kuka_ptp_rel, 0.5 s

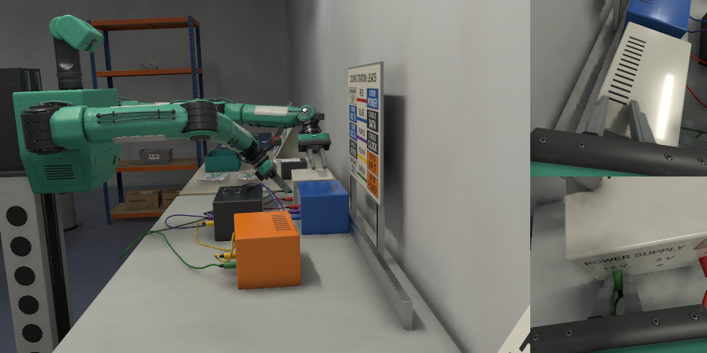R joints 92 -5 -109 73 -125 69 92, 704 140 849, 64 -1 -77, -2 -100 1, 13. L joints 89 25 -93 45 -51 67 -68, 820 150 926, 12 -65 -75, -98 -17 0, 28. Torso joints 554. Base. Camera 671 -1553 1210, -2 98 -18, 100 1 -4

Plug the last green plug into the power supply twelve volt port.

R: PTP_REL {A1 0.26, A2 0.53, A3 0.07, A4 1.64, A5 -0.29, A6 0.50, A7 0.97}
R: GRIP(29.5)
L: PTP_REL {A1 0.19, A2 0.19, A3 -0.02, A4 0.46, A5 -0.06, A6 -0.08, A7 0.30}
L: GRIP(29.5)
